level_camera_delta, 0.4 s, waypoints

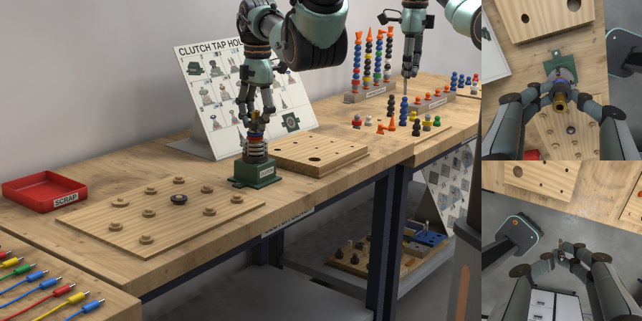R 398 333 1616, 0 100 1, 37 -1 93, 0, tips 0 -8 145, 12 8 147, -12 0 145. L 39 429 1498, 0 100 0, 54 0 -84, 24, tips 0 20 145, 12 -20 146, -12 -21 146. Base. Camera 567, 0 33 94, 100 -1 0

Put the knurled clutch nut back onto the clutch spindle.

R500500500t500507497i500491496m500498499 L499500498500603499485t500474488i500522492m500521492 B500500500
